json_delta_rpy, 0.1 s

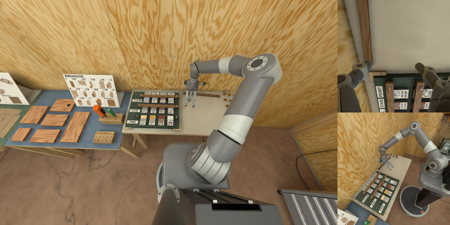R 642 -20 99, 0 1 -100, -100 10 1, 100, tips 0 -62 176, 30 124 157, 0 61 178, -30 124 157. Base. Camera 7 158 879, 50 1 -87, 1 -100 0

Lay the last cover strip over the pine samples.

{"arm": {"position": {"x": 7.2, "y": -23.0, "z": -0.6}, "rotation": {"roll": -0.2, "pitch": 0.1, "yaw": -0.4}}}
